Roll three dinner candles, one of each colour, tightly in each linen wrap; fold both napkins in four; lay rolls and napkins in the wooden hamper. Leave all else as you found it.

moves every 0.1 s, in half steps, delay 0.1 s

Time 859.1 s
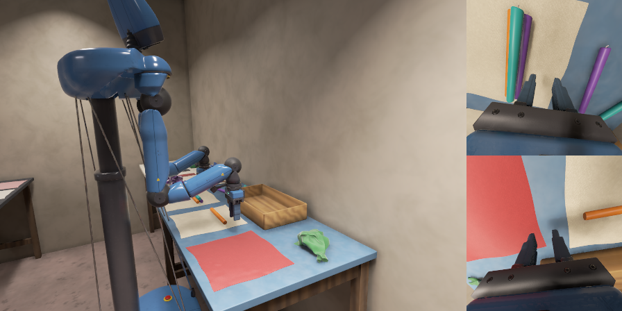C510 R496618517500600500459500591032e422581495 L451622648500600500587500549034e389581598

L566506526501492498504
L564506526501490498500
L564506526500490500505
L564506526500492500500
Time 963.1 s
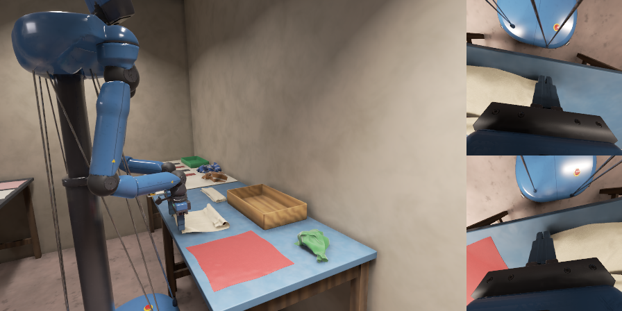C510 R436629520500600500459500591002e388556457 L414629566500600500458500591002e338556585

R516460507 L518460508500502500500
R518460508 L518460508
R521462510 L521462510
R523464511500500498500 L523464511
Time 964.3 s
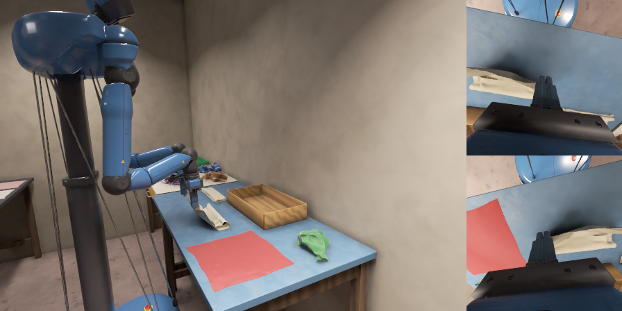C510 R452606527505600502458500591002e394558468 L431606574504600501459501591002e348558580

R537480516501500498500 L537480516501500498500
R539484518501500498500 L539482518501500498500
R539486518501500498500 L539484518501500498500
R539488518 L539488518
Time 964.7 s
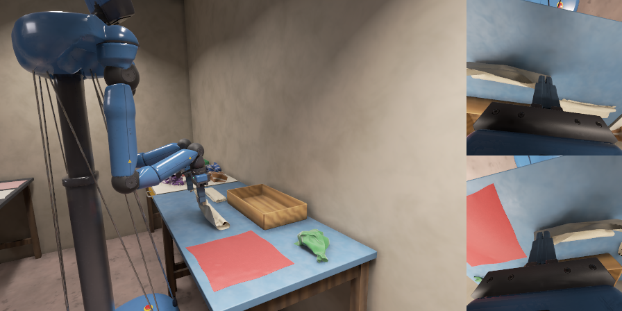C510 R460602531506600503458500591002e400559474 L439601577506600502459501591002e356559579

R537490518 L539492518
R539494520 L539494518
R539496520498500500500 L539496518
R539498518499500502500 L541498519499500502500
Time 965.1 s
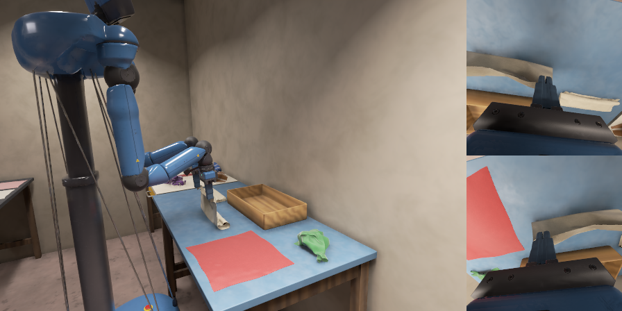C510 R469600535506600503458500591002e406559480 L448600581506600502459500591002e365560579

R539500518499500504500 L541500519
R539504518499500504500 L539504518499500504500
R539508518499500502500 L537506516499500504500
R537510516499500504500 L537510518499500504500
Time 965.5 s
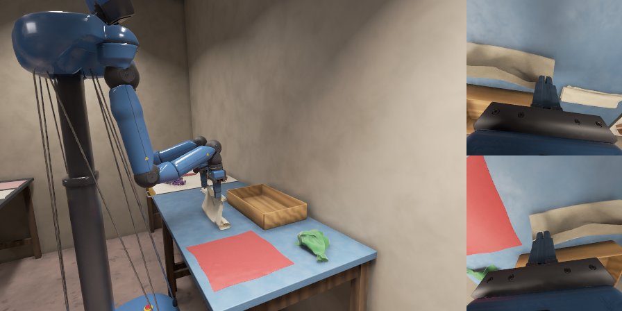C510 R478601539503600501458500591002e415559487 L457600585503600501459500591002e375559579

R535512517499500504500 L537512518497500505500
R535514517499500504500 L537516516497500505500
R535518517497500505500 L534518515499500504500
R534522515 L532522515499500504500
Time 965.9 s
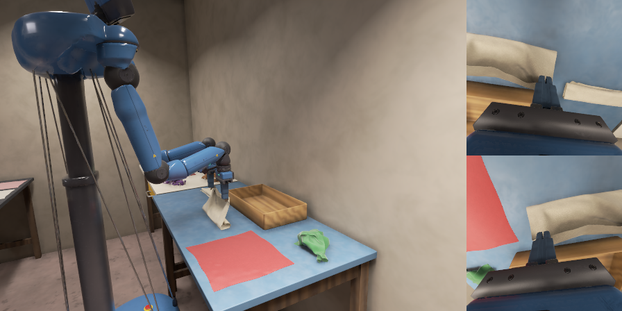C510 R486604543500600500458500591002e422557493 L465604589499600499459500591002e385557581

R532524515499500502500 L532524515
R528526514499500504500 L530526514499500502500
R526528513 L527530512
R523532511 L523534511
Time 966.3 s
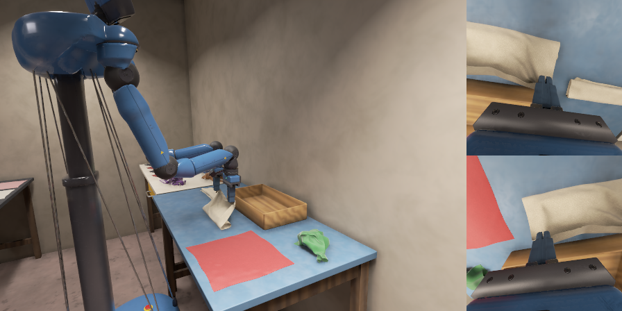C510 R492610546496600499458500591002e430554498 L472609592496600498459500591002e394554582

R523536509 L521536510
R518538506 L518536508
R514538507501500498500 L516538507501500498500
R512536506503500495500 L514536505501500496500
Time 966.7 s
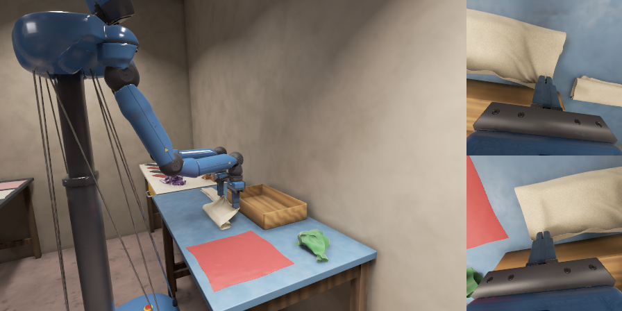C510 R497617548496600499458500591002e435551501 L476617594496600498459500591002e399552584

R509530504 L509530504501500496500
R505520503501500496500 L503522503501500496500
R502512501 L502514501
R500506500
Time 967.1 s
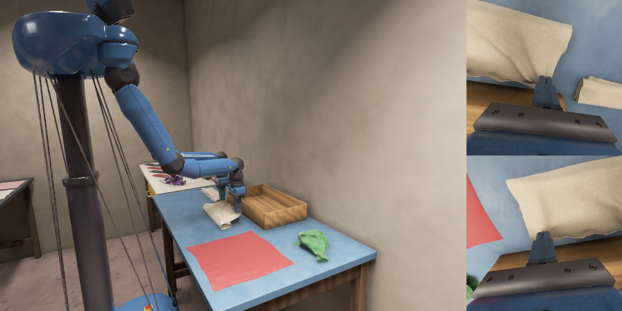C510 R499624549500600500458500591002e436551502 L478624595499600499459500591002e401551584

hold
hold
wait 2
R498504500 L498504500
R498508500 L498508499
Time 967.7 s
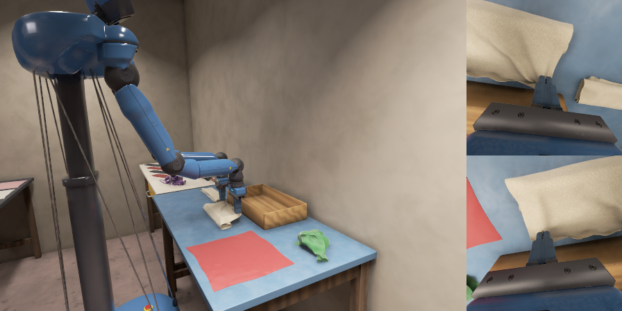C510 R499625549500600500458500591002e436551502 L478624595499600499459500591002e401551584

R500512500 L500512498
R500514500 L500518498501500498500
R498518500 L498520499
R496520499 L496520499
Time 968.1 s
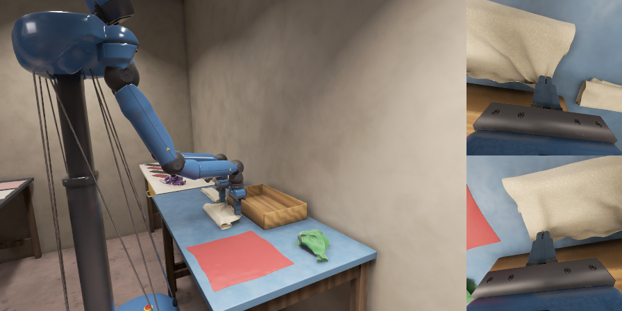C510 R499627549500600500458500591002e436550502 L478627595500600500459500591002e401551584

R496518499501500498500 L498520499501500498500
R496518499 L498518499
R498514499501500498500 L495514497
R498508499 L496508499500500498500
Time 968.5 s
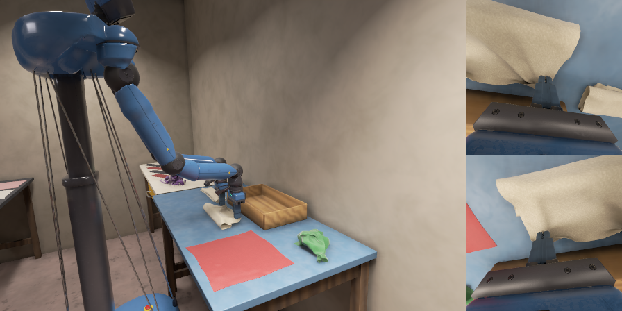C510 R498632549500600500458500591002e436550502 L477632595501600501459500591002e400552584

L498504500
hold
R500500500
hold
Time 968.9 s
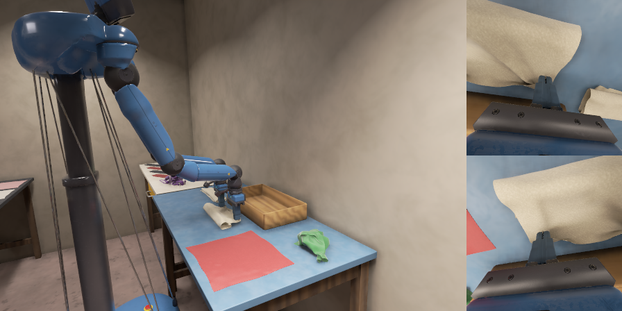C510 R498633548501600501458500591002e436551502 L477633595502600500459500591002e400552584

R500500500500500500510 L500500500500500500510
R500500500500500500507 L500500498500500500507
hold
hold
hold
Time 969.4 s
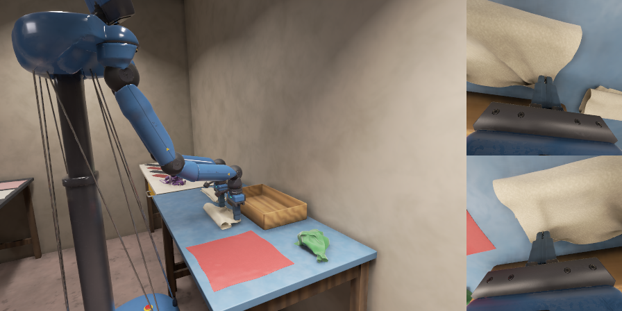C510 R498633548501600501458500591007e436551502 L477633594502600500459500591008e400552584

hold
R500498498500500500508 L500500502500500500507
L499500504
R501500496 L497498505
R503500493 L497498505
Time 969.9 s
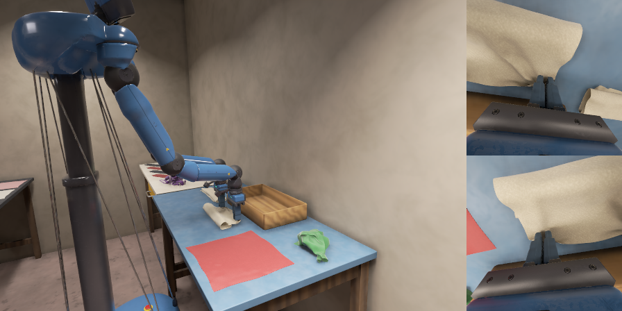C510 R498633548501600501458500591007e436551502 L477633595502600500459500591008e400552584

R503500493 L497500505
hold
R500500498
L500498502
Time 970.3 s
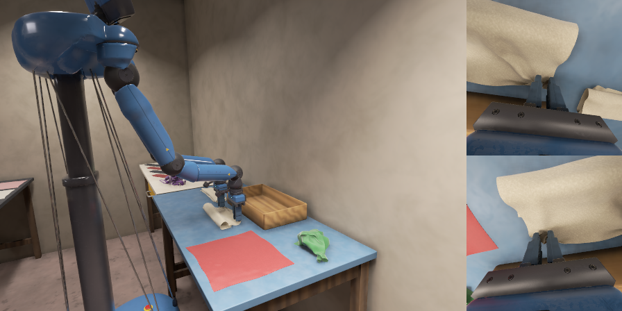C510 R498633547501600501458500591015e436551502 L476633596502600500459500591015e399552584

hold
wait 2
R502498501 L502498500
R507496503 L505498503
R511494502 L507496504500500502500
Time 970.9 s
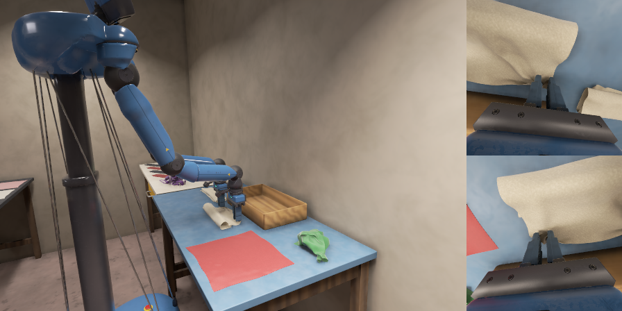C510 R498633547501600501458500591015e436551502 L477633596502600500459500591015e400552584

R513492503498500500504 L510492508500500502504
R513486503 L512486507500500502500
R513480503500500502509 L512482507500500502510
R511478502 L508478506
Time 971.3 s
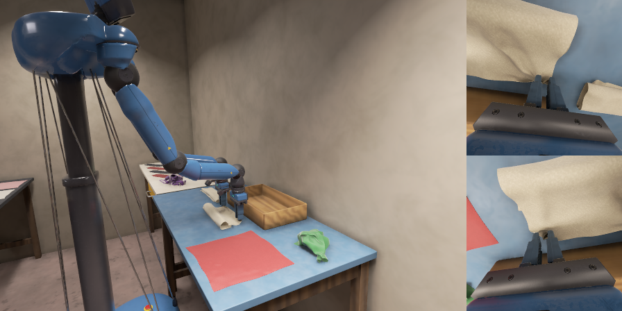C510 R501631548501600500458501591020e438549503 L479631597501600501459500591015e402551585

R508476500500500500506 L505476505500500500505
R506476501 L505478503
R504480501 L505480503
R504486501 L502486501
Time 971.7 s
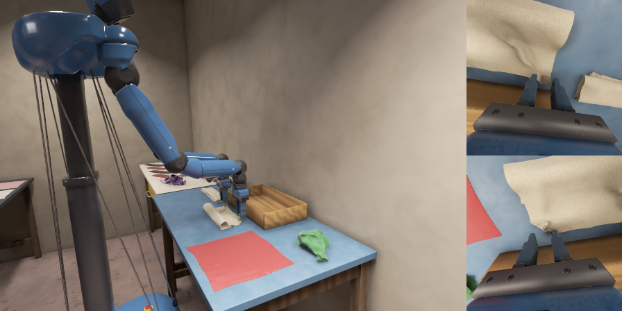C510 R503627548500600500458500591030e439549503 L480627598500600501459499591030e403550585

R502492500 L502492501
R500496500 L500496500
hold
hold
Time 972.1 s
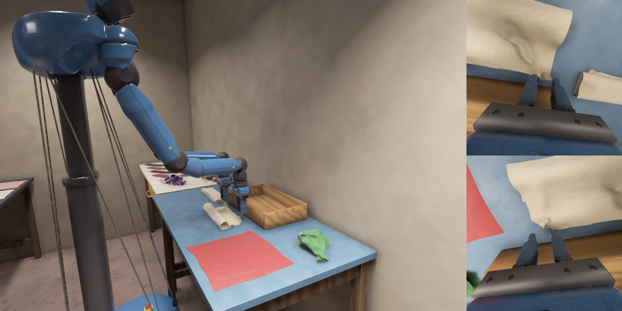C510 R504624548500600500458500591030e439549503 L481624599500600501459499591030e403550585

hold
R499496496 L499496496500504500500
R498492492500496500500 L498494492500508500505
R498486484500492500500 L494488485500516500500
R496482476500490500500 L491484479498524500510
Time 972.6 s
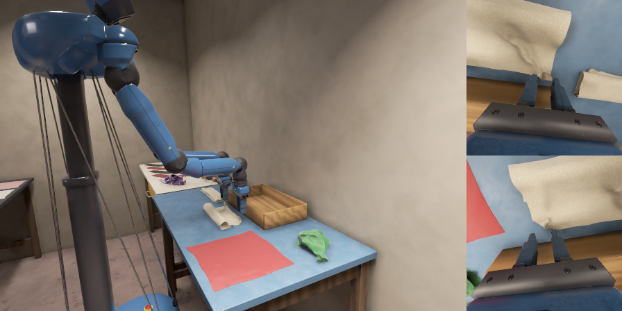C510 R503623547500600500457500590030e439549502 L481624598500600501461499592030e403550585

R496476472500488500500 L490478474498532500500
R493472469500488500500 L491476469500536500505
R494470466500486500500 L490476467500536500500
R494472466498486500500 L488476468500536500505
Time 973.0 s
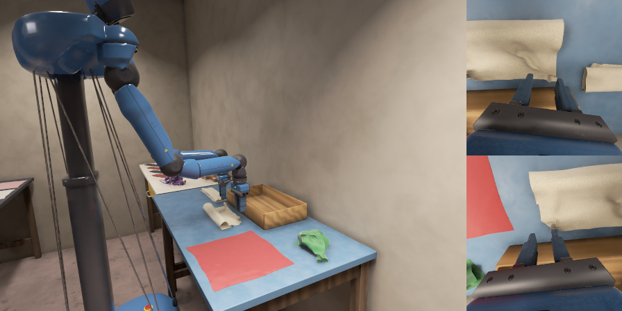C510 R503618541501600500450500586030e435552498 L479619593500600500483500599045e400552583

R494476466500486500500 L490478467500538500500
R492482467502484501500 L491484469500538502503
R490490465506482501500 L491490469500536502500
R487498462508480500500 L491496469498536500503
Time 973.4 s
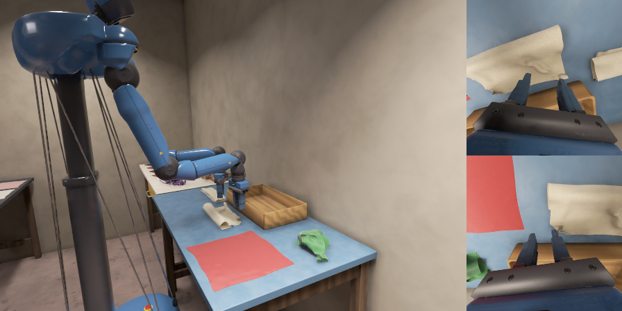C510 R501613535500600501441500581030e431554494 L477615586500600500508500600053e397553581

R483504461511478502500 L491502469498538500500
R483506463513478501500 L491504471500536500503
R483508463513478501500 L491506471500536500500
R483510461513478501500 L491506471500538500503
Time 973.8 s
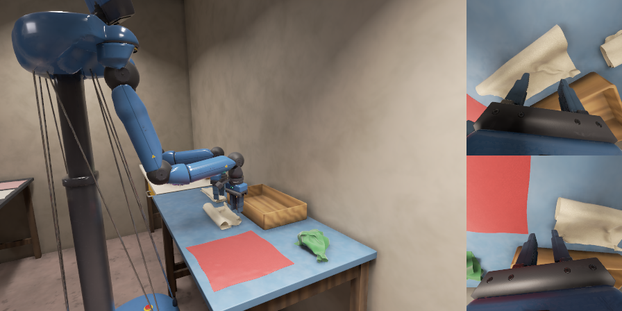C510 R498613526499600510428493569030e425557488 L475615579500600500539500592059e395554579

R483510461513478501500 L491506469500538500500
R481508461513478501500 L493506469500536500503
R483506461513478501500 L493506471500536500500
R483508461513478501500 L491506471500536500500
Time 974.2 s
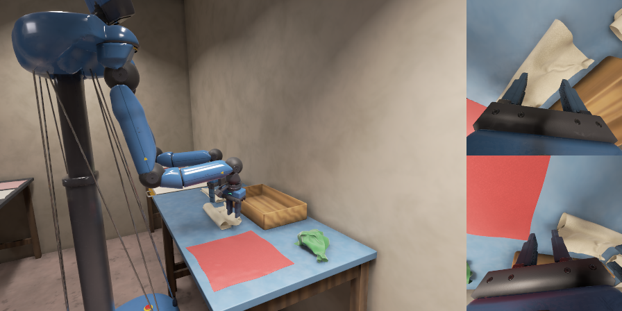C510 R494615517496598519417486554030e420558483 L473616572500600500564500577065e393555577

R481510461513478501500 L491506471500536500500
R481508461513478501500 L491506471498536500505
R484506465511480502500 L492506473498532500500
R487506470509484502500 L493504477500528500500
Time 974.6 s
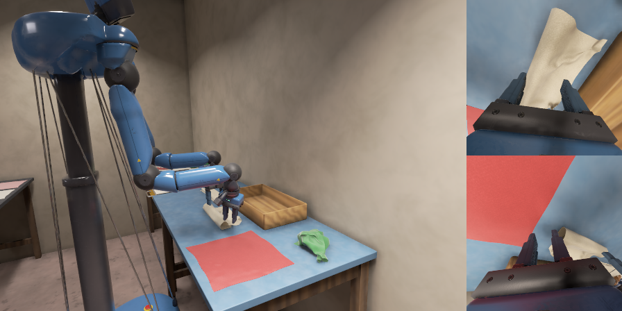C510 R490617509491596528409480538030e416559481 L471618566500600500583500556070e392555575

R491504479506488501500 L494502485500520500500
R493502487504492499500 L498500490500512500500
L499500496500506500500
hold
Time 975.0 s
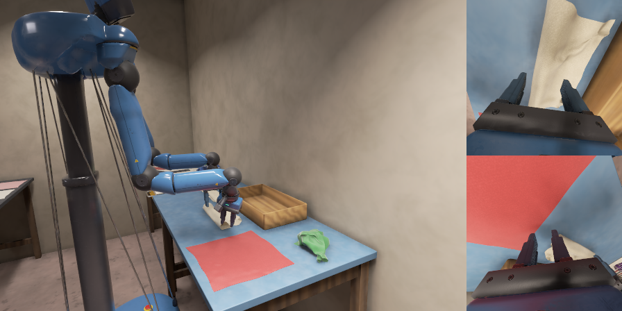C510 R488618504488594532406478527030e415559479 L470618562499600500591500542070e391555574

R500500500
hold
L500500500
L500504500
L500510500500500498495
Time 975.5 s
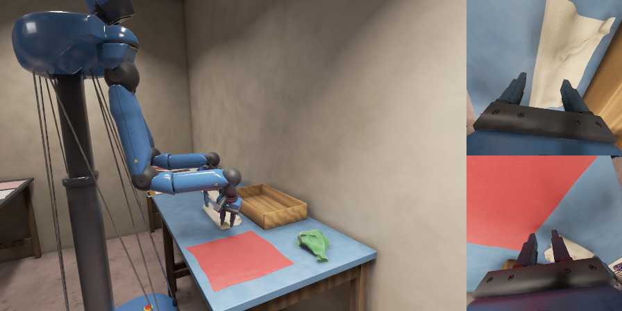C510 R488618503488594532406478527030e415559479 L470619562499600500591500542070e391555574

L500520500
L500528500500500500494
L500530500
L500532500
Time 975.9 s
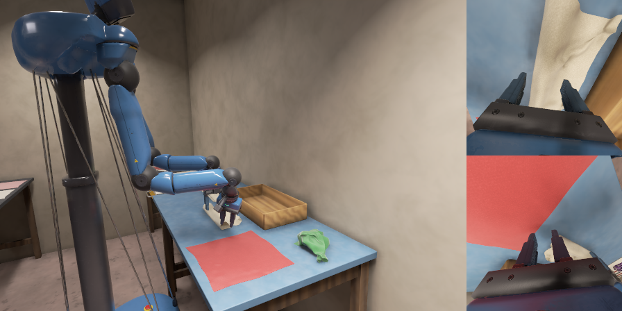C510 R487618503488594532406478527030e415559479 L470624562500600500591500542064e391555574

L500532500
L500530500
L498530500
L498530500
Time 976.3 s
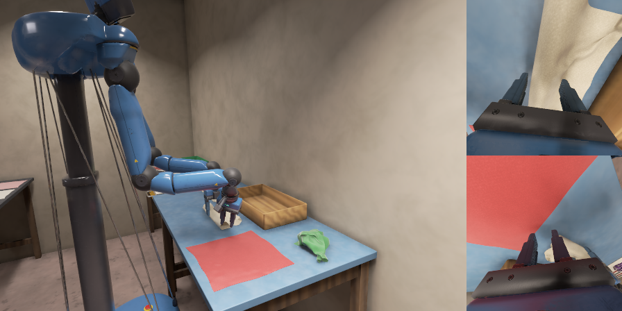C510 R488618503488594532406478527030e415559479 L470631562500600500591500542064e393555574

L500522500
L502512500
L500506500
hold
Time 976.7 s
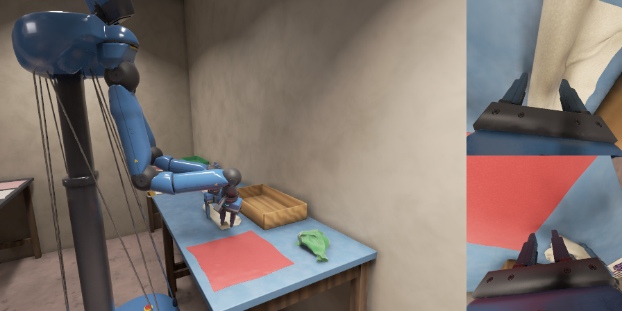C510 R488618503488594532406478527030e415559479 L470635562500600500591500542064e394554574

hold
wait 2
L500500500500500500497
hold
hold
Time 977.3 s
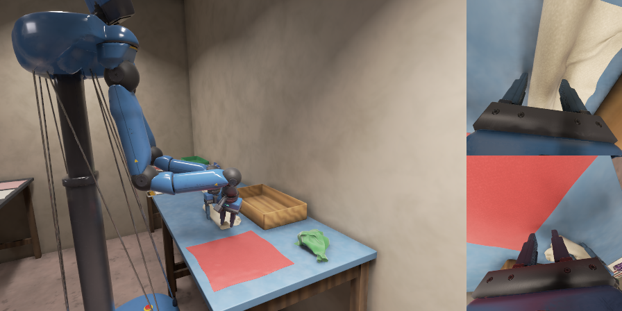C510 R488618503488594532406478527030e415559479 L470635562500600500591500542062e394554574

L500498498500500500496
hold
L500500500500500500497
hold
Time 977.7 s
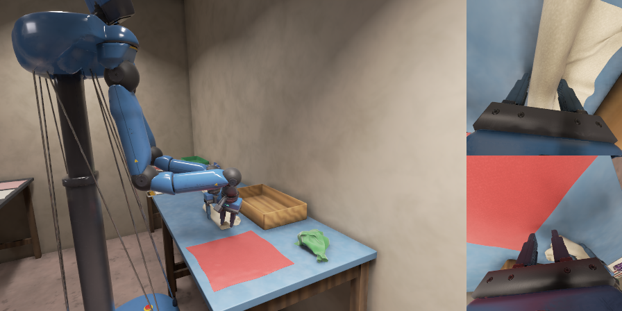C510 R488618503488594532406478527030e415559479 L470635562500600500591500542054e394554574

L500500500498500500497
hold
hold
L498500500500500500497
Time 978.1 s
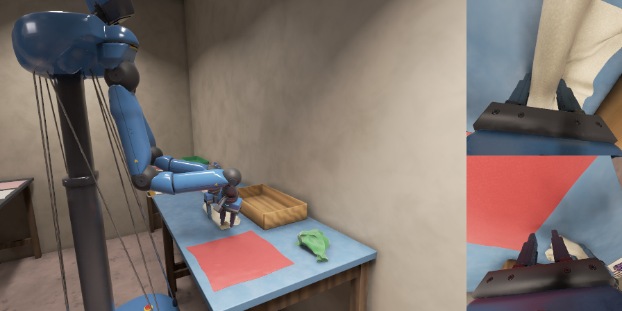C510 R488618503488594532406478527030e415559479 L470635562500600499591500542051e394554574

hold
L500500500500500500497
hold
hold
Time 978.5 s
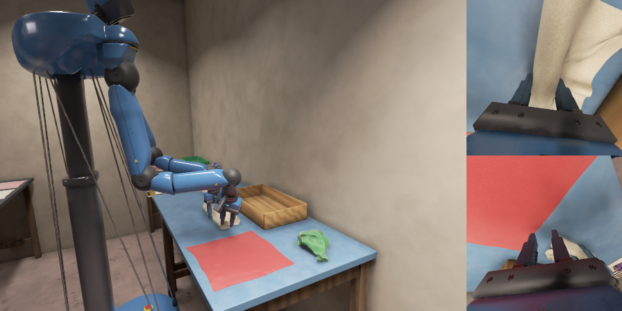C510 R488618503488594532406478527030e415559479 L470635562500600500591500542045e394554574

L500500500500500500497
hold
L500500500500500500497
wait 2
L500494500
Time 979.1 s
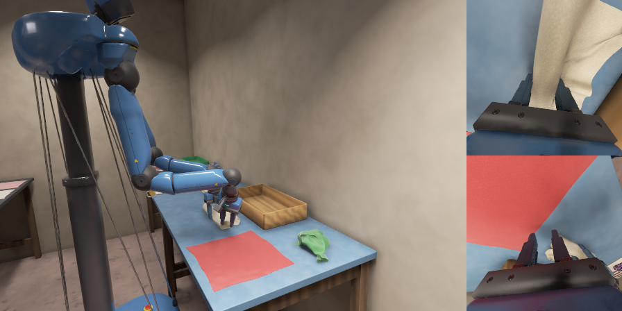C510 R488618503488594532406478527030e415559479 L470635562500600499591500542045e394554574

L500490500
L500480500
L500470500
L498462500
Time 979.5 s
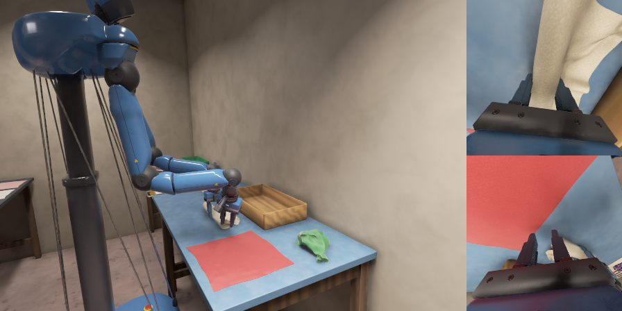C510 R488618503488594532406478527030e415559479 L470633562500600499591500542045e393554574

L495460503
L491460506
L490460509
L489460513
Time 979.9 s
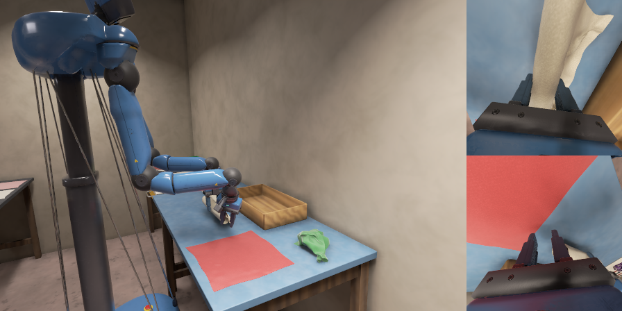C510 R488618503488594532406478527030e415559479 L469624563500600499591500542045e390555575

L485460516
L483462516
L480468519
L475476526
